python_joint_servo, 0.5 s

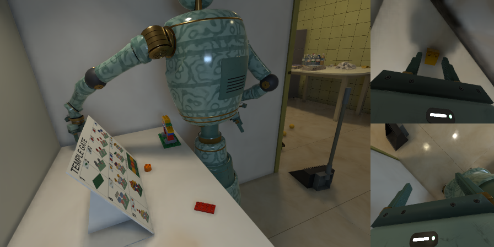R joints -44 9 0 117 134 111 113, 26 -335 732, -34 -30 -89, -62 78 -3, 110. L joints 65 45 -99 33 122 -66 16, 488 532 795, 0 0 -100, 22 -98 0, 50. Torso joints 396. Base. Camera -647 671 1240, 73 -57 -37, -64 -77 -8
right.servo_j([-0.761, 0.152, -0.004, 2.048, 2.340, 1.932, 1.978])
right.gripper.move(0.110)
left.servo_j([1.141, 0.782, -1.724, 0.572, 2.136, -1.160, 0.283])
left.gripper.move(0.050)
torso.move(0.396)
base.move(0.000, 0.000, 0.000)

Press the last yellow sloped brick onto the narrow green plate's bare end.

left.servo_j([1.092, 0.697, -1.681, 0.404, 2.172, -1.167, 0.187])
